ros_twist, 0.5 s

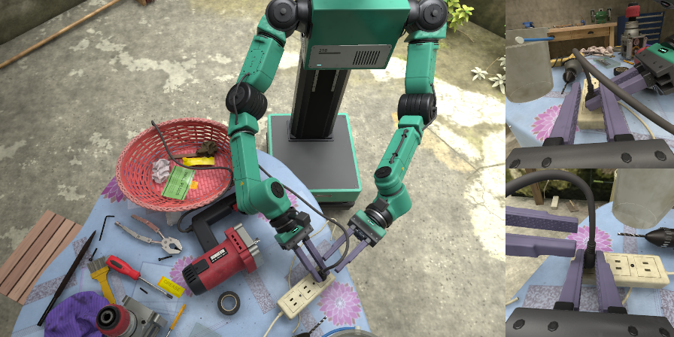R 712 -125 47, 69 54 -47, 62 -78 1, 15. L 695 -101 86, 66 -75 -7, -75 -66 0, 26. Camera 950 -295 936, -51 1 -86, 2 100 0

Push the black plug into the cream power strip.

right_twist: {linear: {x: 0.000, y: -0.001, z: -0.001}, angular: {x: 0.00, y: 0.00, z: 0.00}}
right_gripper: {position: 0.000}
left_twist: {linear: {x: 0.025, y: -0.030, z: -0.002}, angular: {x: -0.01, y: 0.01, z: 0.01}}
left_gripper: {position: 0.026}
